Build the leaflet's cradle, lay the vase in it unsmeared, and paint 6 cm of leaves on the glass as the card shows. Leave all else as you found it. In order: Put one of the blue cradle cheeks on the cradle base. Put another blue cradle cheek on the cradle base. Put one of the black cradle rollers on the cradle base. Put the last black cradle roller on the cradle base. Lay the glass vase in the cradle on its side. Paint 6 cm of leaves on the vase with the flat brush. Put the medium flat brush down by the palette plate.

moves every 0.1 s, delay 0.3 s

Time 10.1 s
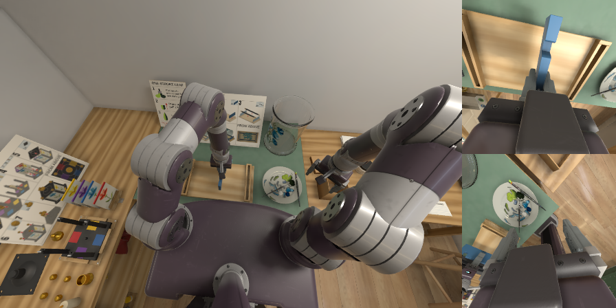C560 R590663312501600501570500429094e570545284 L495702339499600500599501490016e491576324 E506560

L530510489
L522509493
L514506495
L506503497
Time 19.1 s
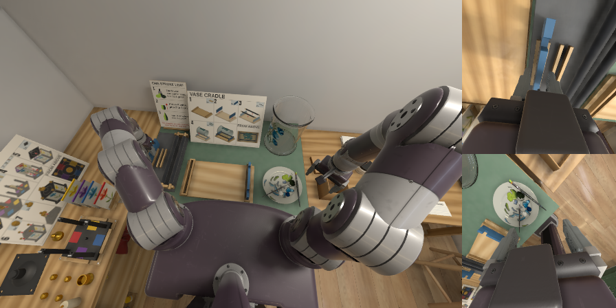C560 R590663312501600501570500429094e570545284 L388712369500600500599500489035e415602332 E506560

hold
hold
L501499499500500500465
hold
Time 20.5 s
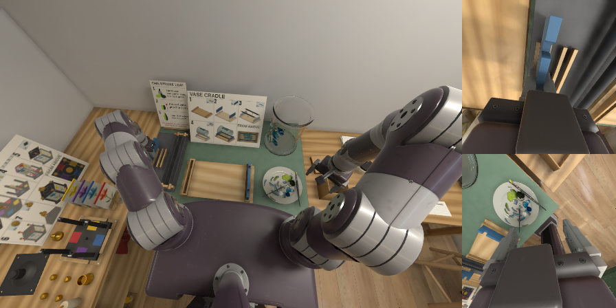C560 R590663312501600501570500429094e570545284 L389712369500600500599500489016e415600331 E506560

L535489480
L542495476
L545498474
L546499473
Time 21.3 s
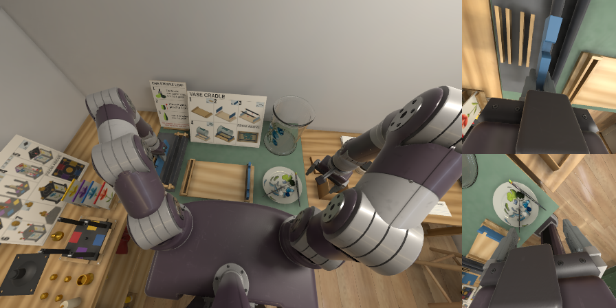C560 R590663312501600501570500429094e570545284 L412702356499600500599501489016e427581330 E506560

L531508482
L526510485
L518509488
L511505492
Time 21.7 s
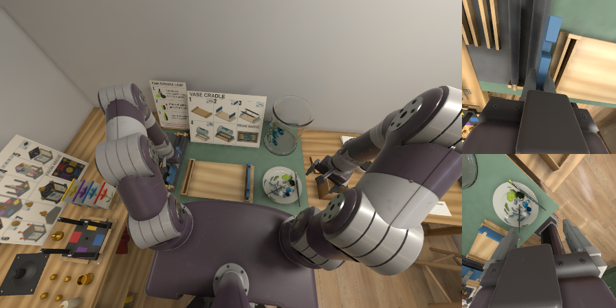C560 R590663312501600501570500429094e570545284 L432703345500600500599500489016e438578330 E506560

L505502496
hold
R500499499 L500499499
hold
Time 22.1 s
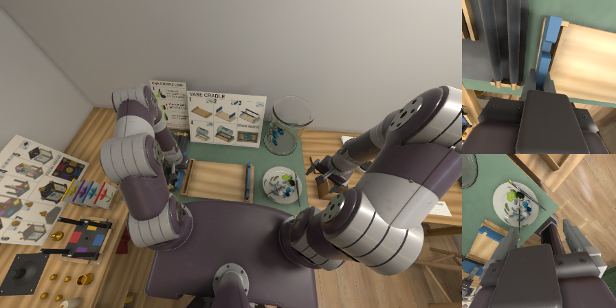C560 R590663312501600501570500429094e570545284 L438707341500600500599500489016e441580331 E506560

L501499499
Re500500501 L503500499501500500500e503501495
Re500500502 L505501498e505503491
L508501497502499499500
L511502496
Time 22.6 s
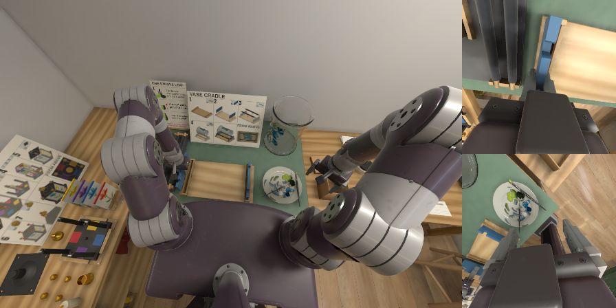C560 R590663312501600501570500429094e570545284 L439707341500600500599500489016e442580331 E506560

L509503497
L505503498501500499500
L502503499501500499500
L501503499
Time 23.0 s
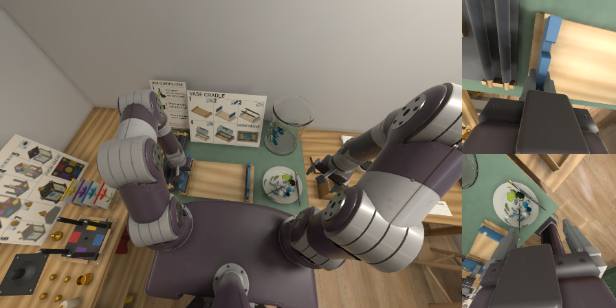C560 R590662312501600501570500429094e570544284 L443708340500600502599500490016e446582326 E506560

L500503499
L500504499
L500506498
L500507498499499500500
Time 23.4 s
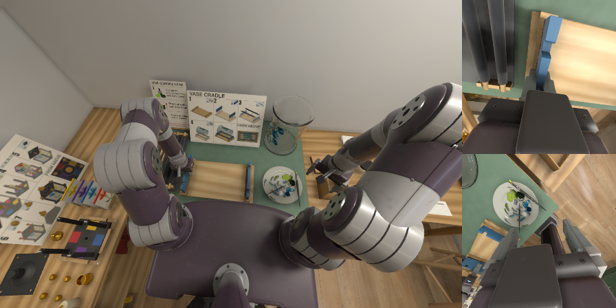C560 R590662312501600501570500429094e570544284 L444710340501600502599499490016e446584324 E506560

L500507499
L500507500498500500500
L500505500e498506514
Re499500501 L500503500e499503512
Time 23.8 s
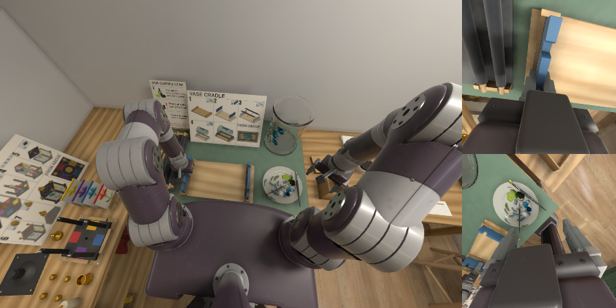C560 R590662312501600501570500429094e570544284 L443713339501600501599499490016e446587326 E506560

L500501500500500500500e500502505
Le500502501
hold
hold
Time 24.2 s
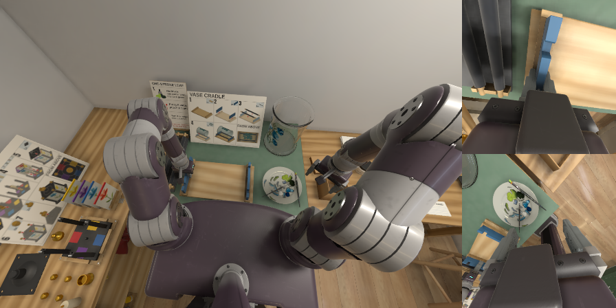C560 R590663312501600501570500429094e570544285 L443715340501600500599499490016e445589330 E506560

L500502498499500500510
hold
L500501499
hold
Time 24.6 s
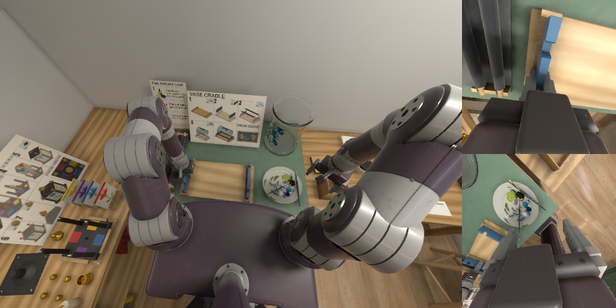C560 R590663312501600501570500429094e570545285 L443715340501600499599499490020e445588331 E506560

L500499499
L500492499
L500482499501500500500
L499470500
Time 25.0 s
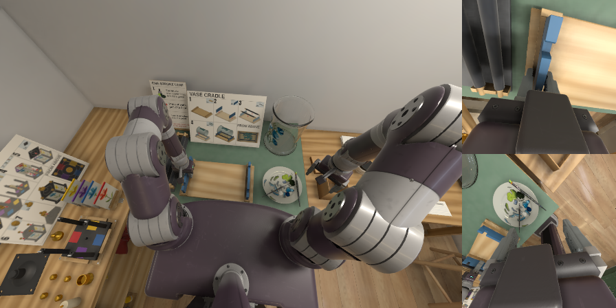C560 R590663312501600501570500429094e570545285 L443715340501600499599499490026e445589332 E506560

L498464501500500500504
L493469509500500500500
L488479517500500500509
L482488525
